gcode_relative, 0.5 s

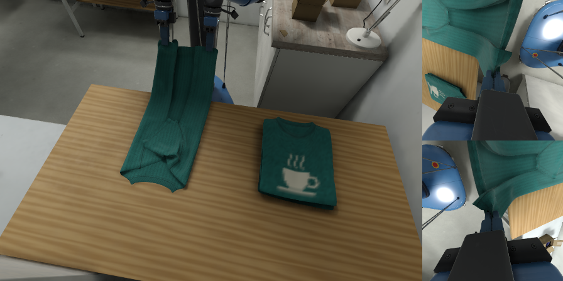R 312 -77 180, 33 1 -95, 94 2 33, 6. L 307 117 181, 33 1 -94, -94 -3 -33, 7. Base. Camera 1110 259 787, -50 -7 -86, -19 98 3

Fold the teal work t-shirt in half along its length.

T1 G91 G1 X40.4 Y0.1 Z43.9 A0.2 B-10.3 C-0.4 S7.2
T2 G91 G1 X41.6 Y1.3 Z43.3 A0.2 B-10.8 C-0.3 S6.8
